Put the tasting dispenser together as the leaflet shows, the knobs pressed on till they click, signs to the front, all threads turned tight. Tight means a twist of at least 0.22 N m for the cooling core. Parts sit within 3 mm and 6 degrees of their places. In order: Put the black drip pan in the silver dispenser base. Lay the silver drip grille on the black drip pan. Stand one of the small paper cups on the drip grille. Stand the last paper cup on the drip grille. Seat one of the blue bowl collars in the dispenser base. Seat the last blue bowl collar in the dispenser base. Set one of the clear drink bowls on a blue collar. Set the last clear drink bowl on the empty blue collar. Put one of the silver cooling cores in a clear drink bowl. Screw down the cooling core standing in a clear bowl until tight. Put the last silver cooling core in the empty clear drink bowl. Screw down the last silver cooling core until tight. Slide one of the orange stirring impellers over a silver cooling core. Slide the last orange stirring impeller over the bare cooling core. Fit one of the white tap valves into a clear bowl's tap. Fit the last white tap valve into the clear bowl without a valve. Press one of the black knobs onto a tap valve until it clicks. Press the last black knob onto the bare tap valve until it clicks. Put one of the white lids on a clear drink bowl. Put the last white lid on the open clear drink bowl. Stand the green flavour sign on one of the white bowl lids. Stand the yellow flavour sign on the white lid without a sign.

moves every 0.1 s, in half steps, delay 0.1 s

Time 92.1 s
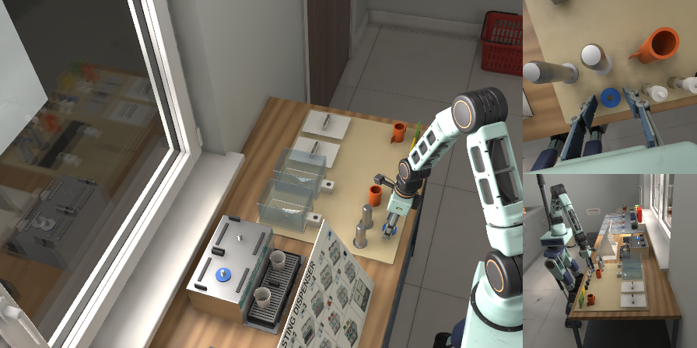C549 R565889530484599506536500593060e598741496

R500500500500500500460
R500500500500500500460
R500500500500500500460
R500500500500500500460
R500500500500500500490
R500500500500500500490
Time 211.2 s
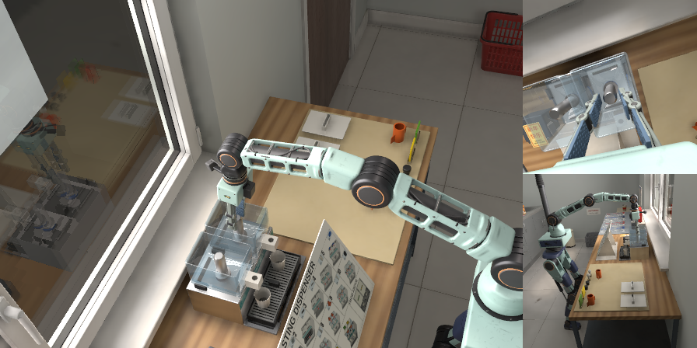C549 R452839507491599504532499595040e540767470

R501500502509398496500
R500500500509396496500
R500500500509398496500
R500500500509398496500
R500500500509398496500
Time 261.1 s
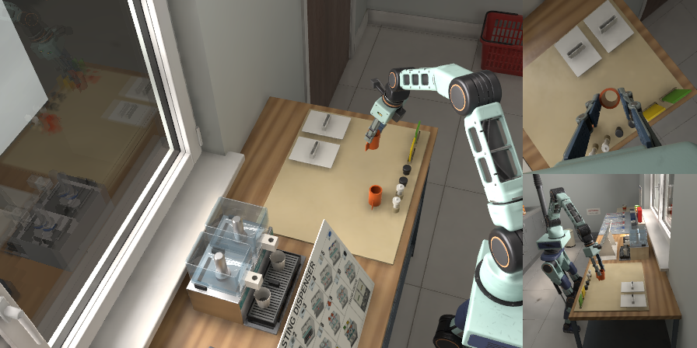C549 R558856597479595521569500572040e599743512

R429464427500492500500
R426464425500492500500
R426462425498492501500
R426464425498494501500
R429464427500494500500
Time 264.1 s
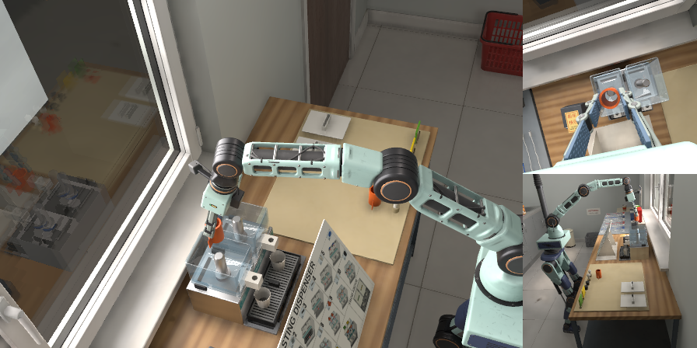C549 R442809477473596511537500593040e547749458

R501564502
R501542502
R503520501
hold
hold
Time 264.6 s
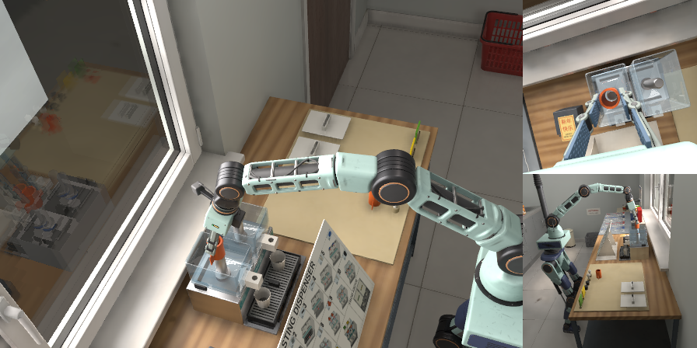C549 R441824477473596510536500593040e547749458

R500500500
hold
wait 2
R500506500
R500512500
R500514500
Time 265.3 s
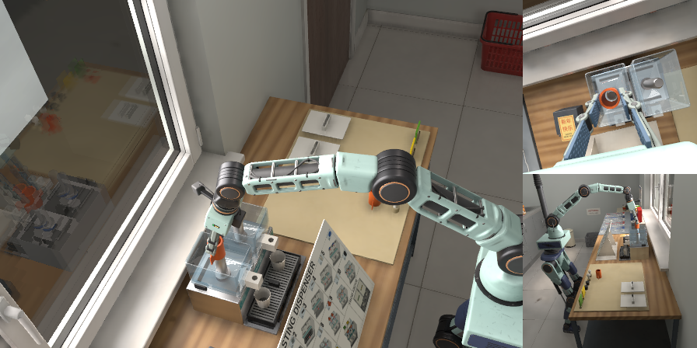C549 R441824477473596510536500593040e547749458

R500510500
R502512499
R502516499
R500526500
R498540501
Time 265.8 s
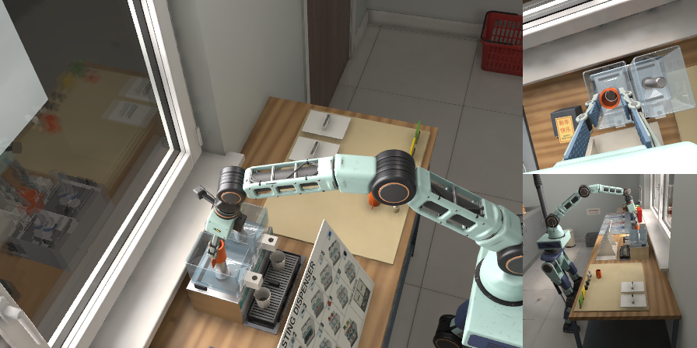C549 R441828477473596510536500593040e547749458

R500550500
R500556500
R500554500
R500552500
R502538499
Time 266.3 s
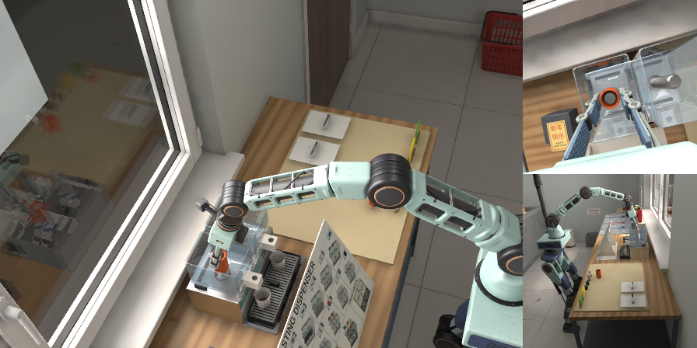C549 R441842477473596510536500593040e544753458

R502524499
hold
hold
hold
R500504500500500500510
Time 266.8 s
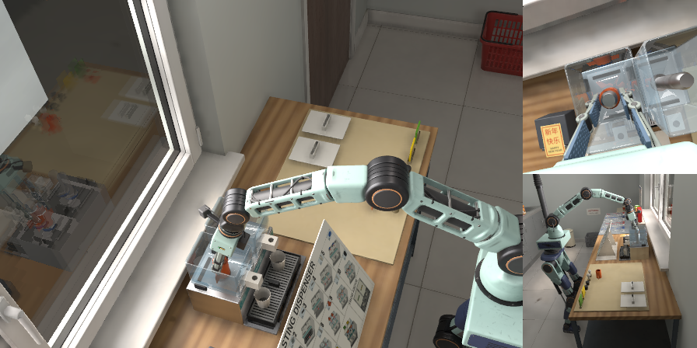C549 R441847477473596511536500593040e543754458

R500504500500500500508
hold
hold
hold
hold
R500482500
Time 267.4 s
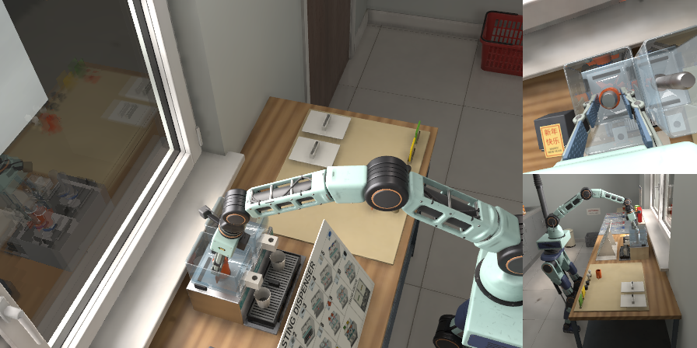C549 R441848477473596511536500593048e543754458

R500464500
R499452498
R500448500
R498428501
R506412504
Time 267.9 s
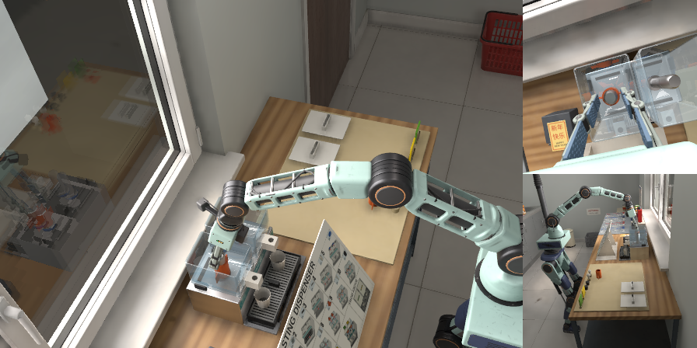C549 R441838477473596511536500593048e545751458

R529418519
R553438537499502498500
R572476554
R583508560499500496500
R588526561
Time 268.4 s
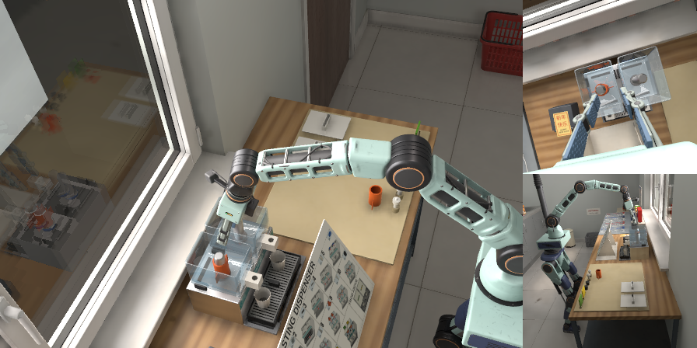C549 R452821484473596511537500593048e556739461

R588526561500500496500
R589526560500500496500
R588526561499500496500
R589526564499500496500
R588526562499500496500
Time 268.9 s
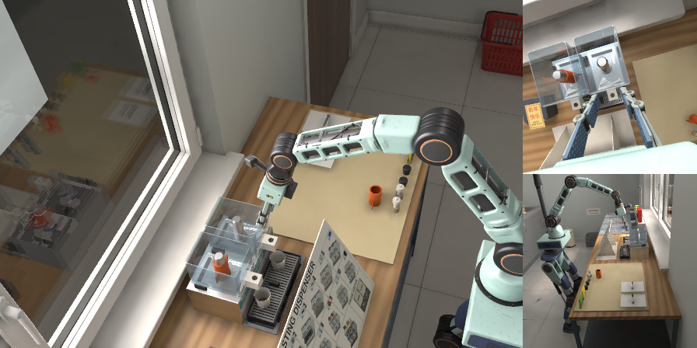C549 R476828501475596510537500593048e570728467

R588526561499500496500
R588526561499500496500
R588526561500500494500
R588526561
R588526561499502496500
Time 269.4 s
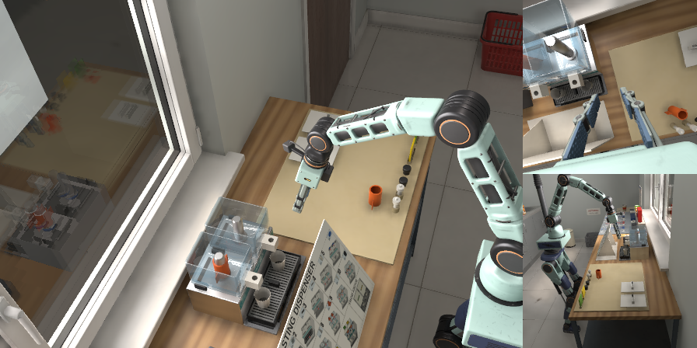C549 R501835518478597509536500593048e581723473

R588526562
R588526562499500496500
R588526562
R590526562499500496500
R590526562e531506537
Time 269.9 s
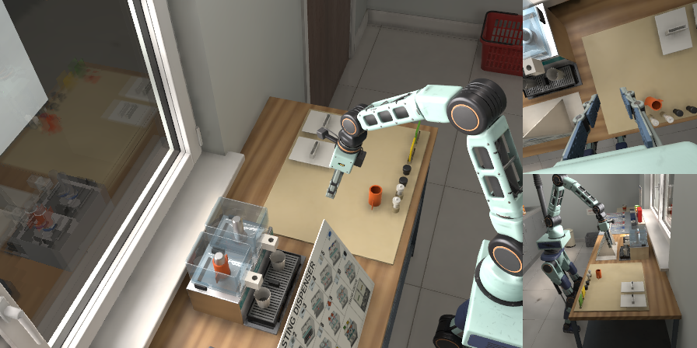C549 R525842535480598508537500593048e590723480

R586526561500500496500e531508537
R588530561e527512537
R584538558499500496500
R576550552
R556570539
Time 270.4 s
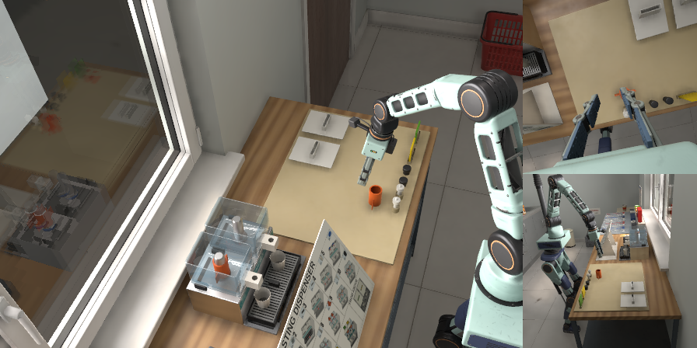C549 R549851552483598507537500593048e598725491

R535582523
R514570509
R503550503
R500524500
hold
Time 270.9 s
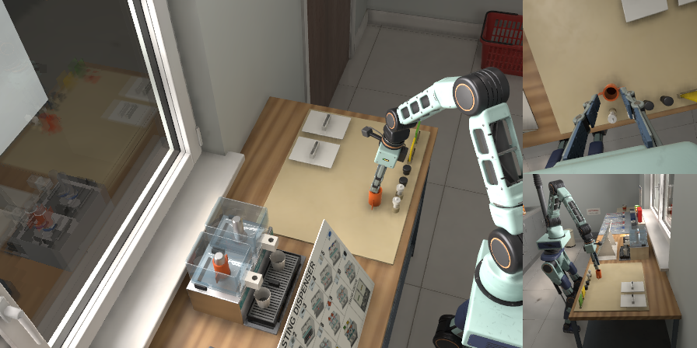C549 R558869558483598506537500593048e599734503

hold
hold
hold
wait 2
R501516502499500498508
R499534503
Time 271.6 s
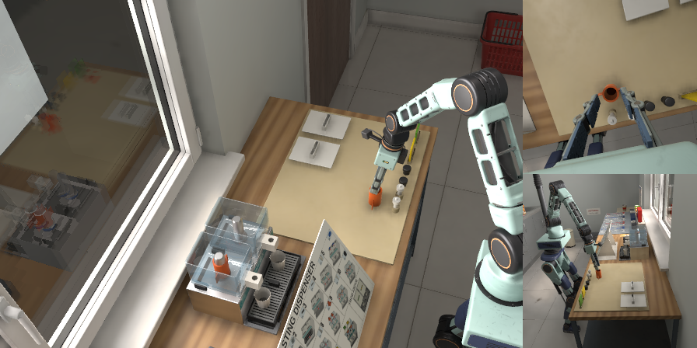C549 R558869557483598507537500593048e598734503

R499540503
R500538500
R500528500
R500520500
hold
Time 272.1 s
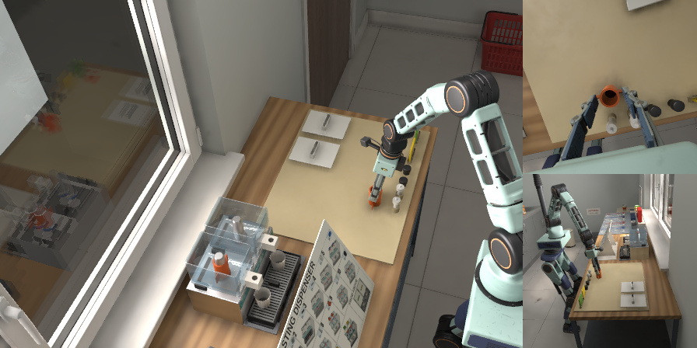C549 R558879558484599506537500593056e596740508

hold
hold
hold
R500500500500500500460
R500500500500500500460
R500500500500500500460
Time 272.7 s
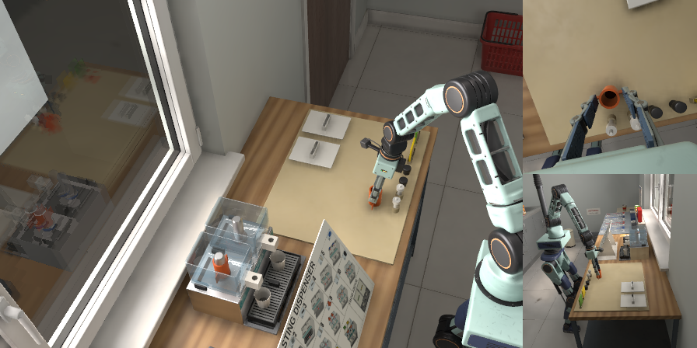C549 R558880558484599507537500593056e596740509

R500500500500500500460
R500500500500500500460
hold
hold
hold
R500478500
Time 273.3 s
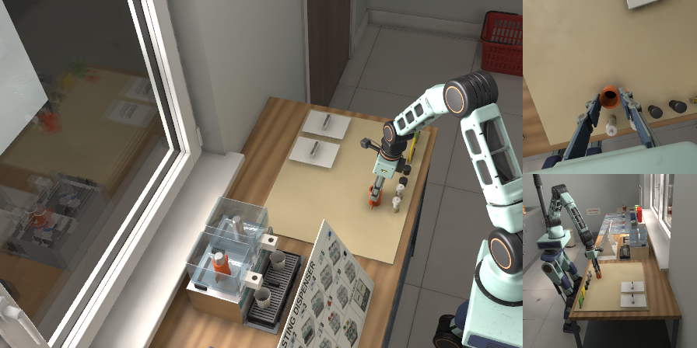C549 R558880558484599507537500593040e596740509

R500452500
R500424500
R497408499
R487398494
R474398489
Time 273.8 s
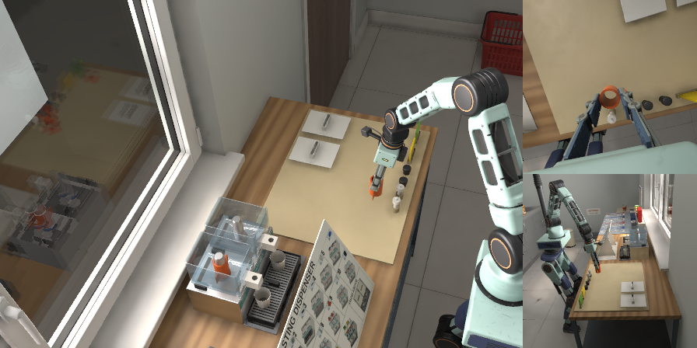C549 R557865558484598507537499593040e598732501

R453414477
R432432468
R417450461
R408460456498500501500
R406464455
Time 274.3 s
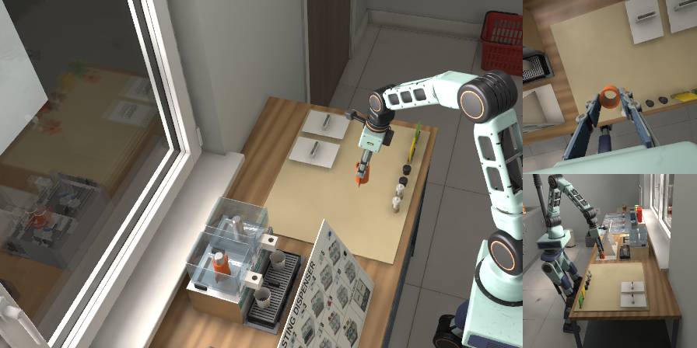C549 R543843551484599507537500593040e596724488

R406466455
R408466456
R408466456
R406464455
R407466454
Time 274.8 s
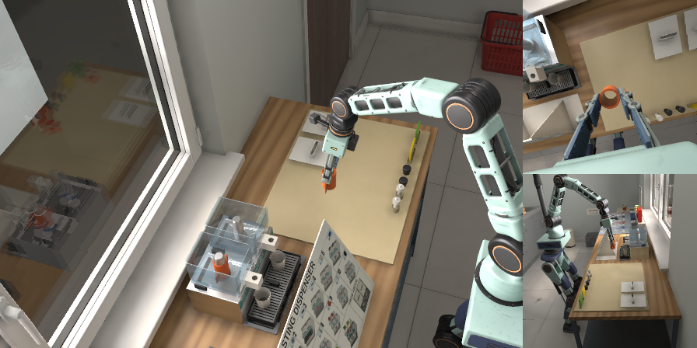C549 R517833538484599506537500593040e587725482

R407466454
R408466456
R406466455
R408466456
R408466456
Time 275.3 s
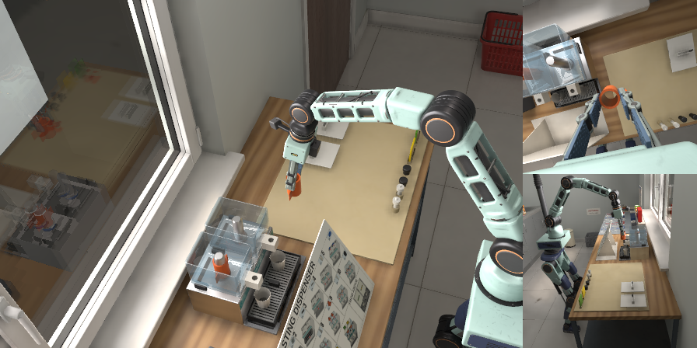C549 R491823526485599506537500593040e574730479

R408466456
R406466455
R408466456
R416474460
R425484467
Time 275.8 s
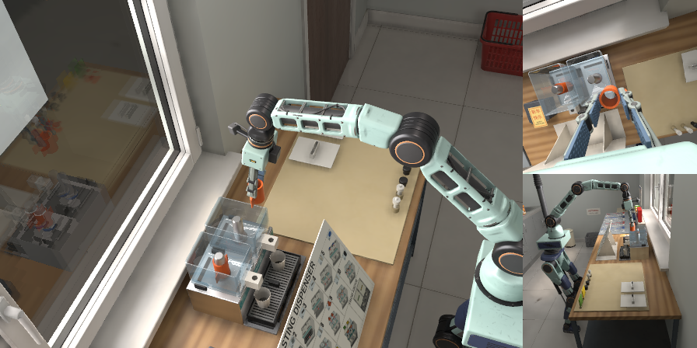C549 R466813514485599506537500593040e558743476

R441504474
R464544484
R484566493
R496556500
R501532502
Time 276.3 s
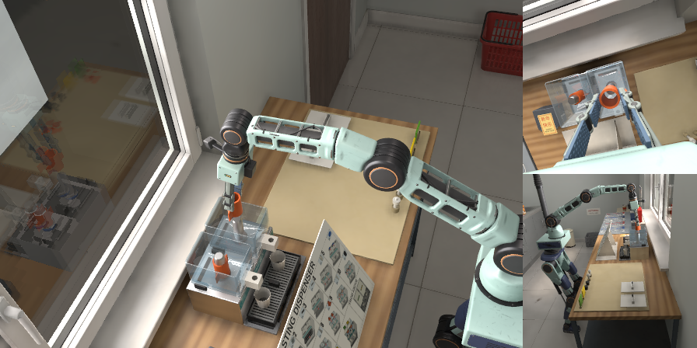C549 R453820507485599506537500593040e546757474

R503514501
hold
R500500500
hold
hold
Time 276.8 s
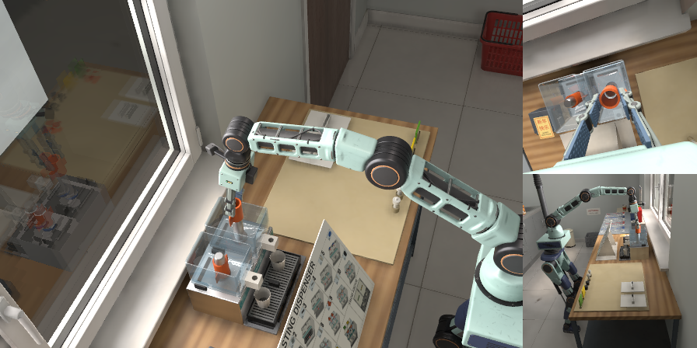C549 R453824507484599506537501593040e547756474

hold
hold
R501506497502500499500
R501512497
R501512497
R500510500
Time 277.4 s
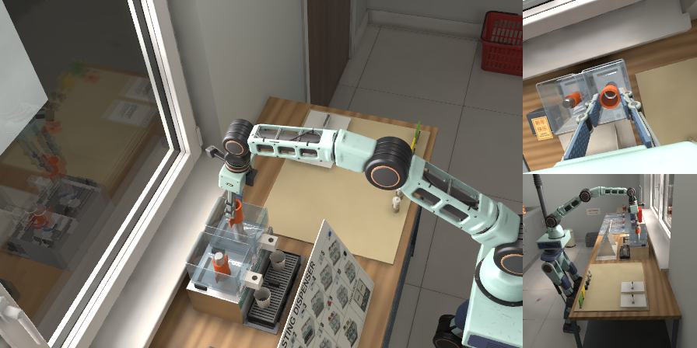C549 R453826507484599507537500593040e547756474

R500512500
R500516500
R500528500
R500540500
R500552500
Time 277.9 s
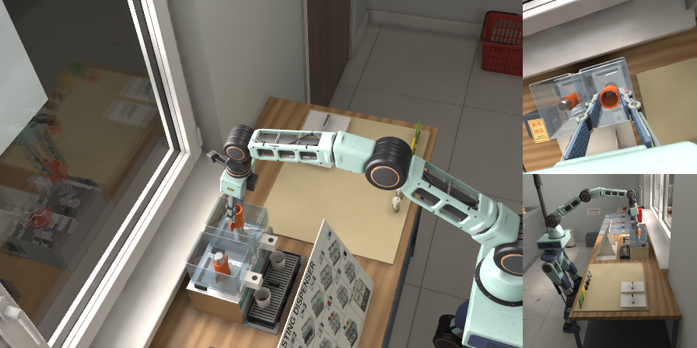C549 R453831507484599507537500593040e547756474

R500556500
R500554500
R502550499
R502536499
R500522500
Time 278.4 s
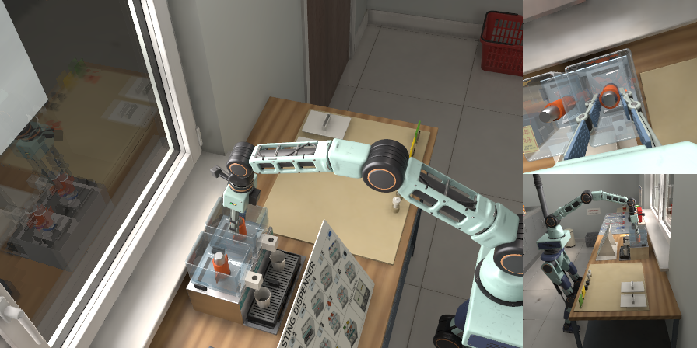C549 R453846507484599507537500593040e545759475

R500510500
hold
hold
R500504500499500498510
R500504500499500498508
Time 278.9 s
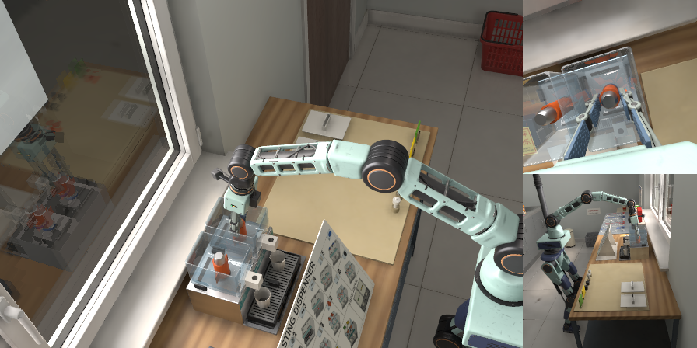C549 R453847507484598507537500593040e545759475

hold
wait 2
R500500500
hold
hold
R500484500
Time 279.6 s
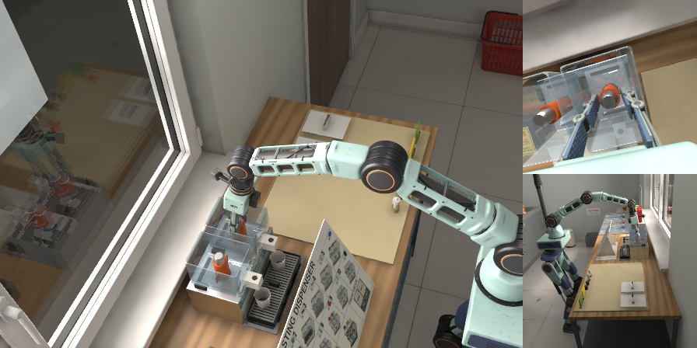C549 R453848507485599506537500593048e545760475

R500466500
R500456500
R500452500
R500436500
R504416500
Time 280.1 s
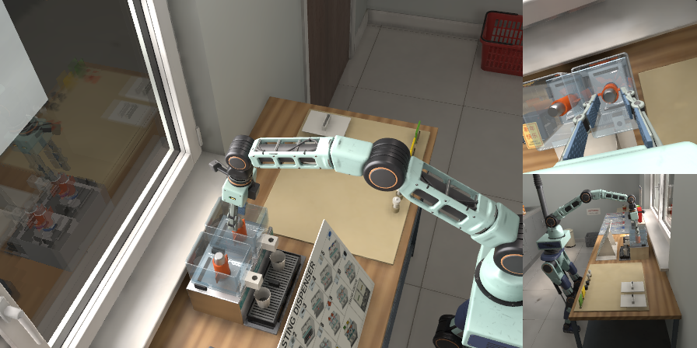C549 R453837507485599506537500593048e546758475

R526416507
R550434517499500498500
R575474529499500496500
R589514532
R595532534499500496500
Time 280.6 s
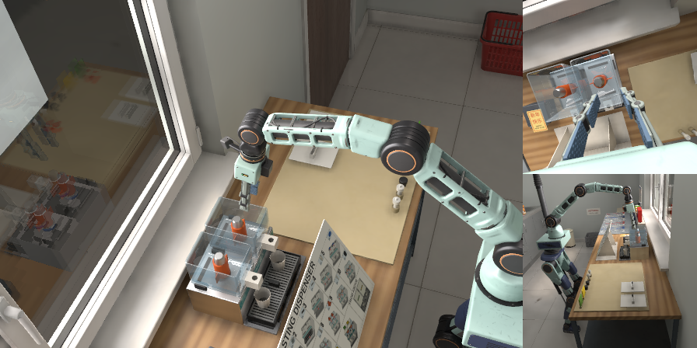C549 R466822511486599506537500593048e555745475

R596534534498500494500
R596536534498500494500
R594536532498500494500
R595534534498500494500
R592534533
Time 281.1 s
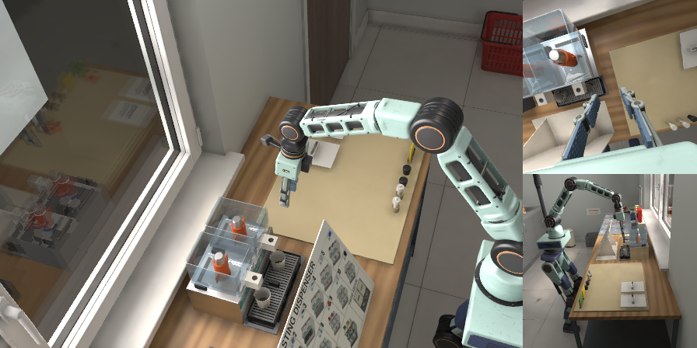C549 R492832520489599504537500593048e570732477

R595534534498500494500
R596534534
R595534534499500496500
R594534532500498494500
R594536532
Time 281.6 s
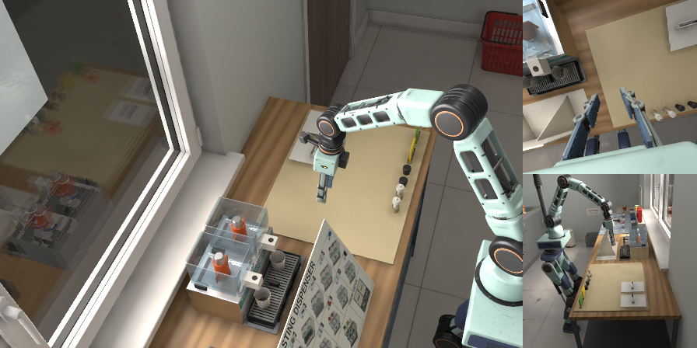C549 R518842530492600503536500593048e581727480

R592536533499500496500
R595534534498500494500
R594534532498500494500
R596536532
R596534532499500496500
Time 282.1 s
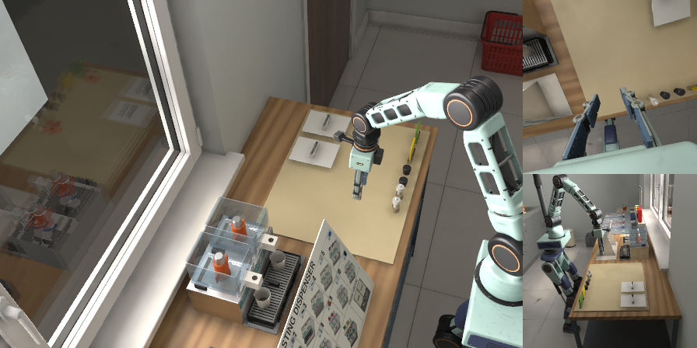C549 R544852539496600502536500593048e589725485

R592534533498500494500
R592536533
R584544530499500496500
R567548524
R540548515
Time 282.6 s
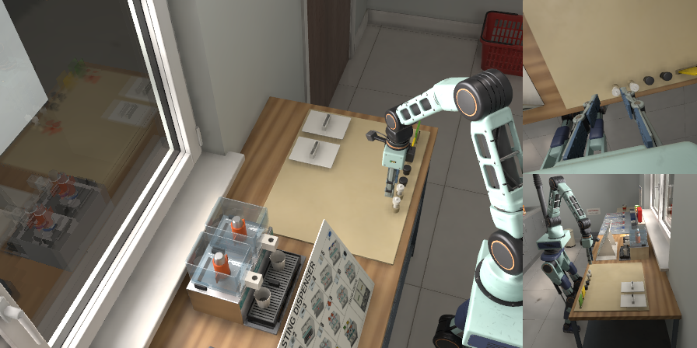C549 R568862547499600500536500593048e596727493

R515538505501500497500
R503522501
hold
R500500500
hold
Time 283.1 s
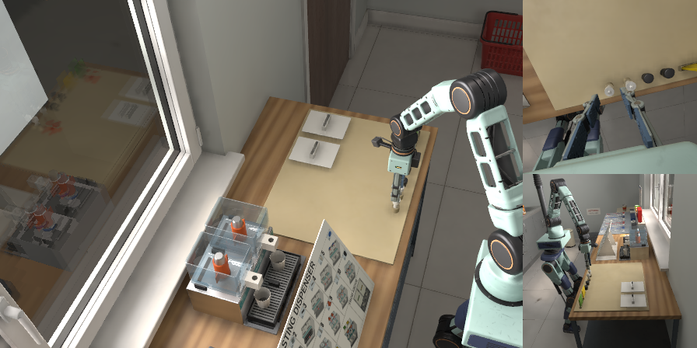C549 R572869549500600500536500593048e596731499

hold
hold
hold
R500524500500500500492
R499546498
R501546497
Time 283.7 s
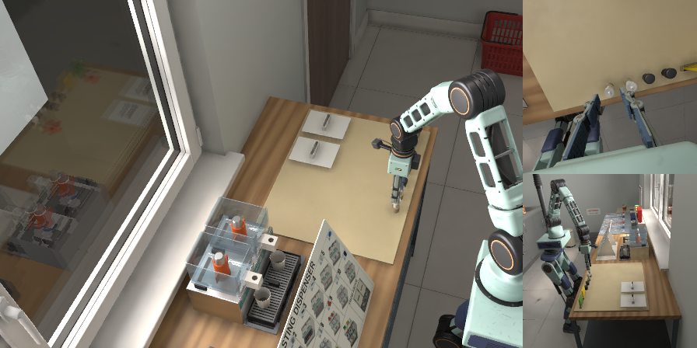C549 R572873548500600500536500593042e595732500

R499532498
R500518500
R500506500
hold
hold
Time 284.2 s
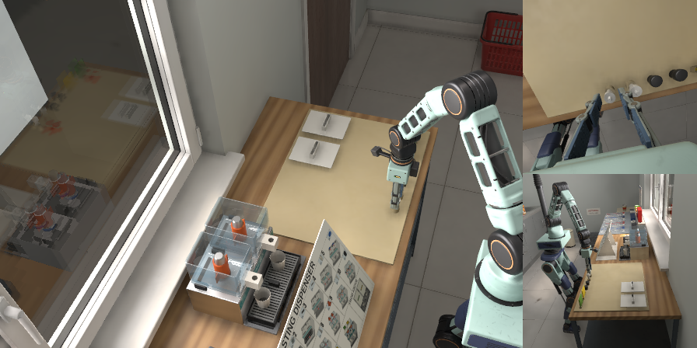C549 R572879548500600500536500593040e593737504

hold
R500500500500500500460
hold
hold
hold
hold
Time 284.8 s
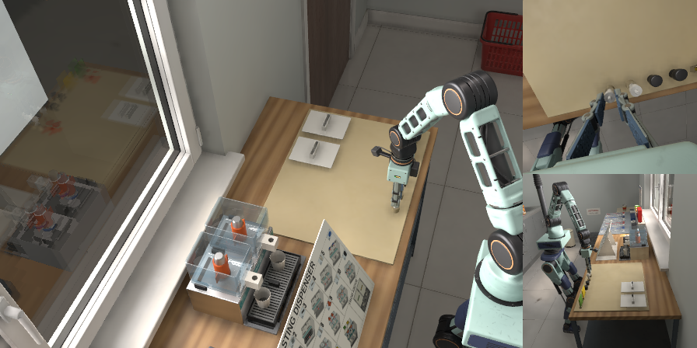C549 R572879548500600500536500593023e593736504

hold
hold
hold
R500482500
R500464500
R500454500
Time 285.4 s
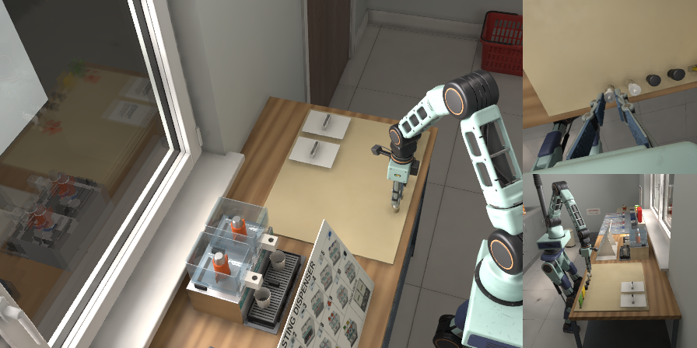C549 R572876548500600501536499593022e594735503

R501446502
R501426502
R500406500
R500396500
R501392502
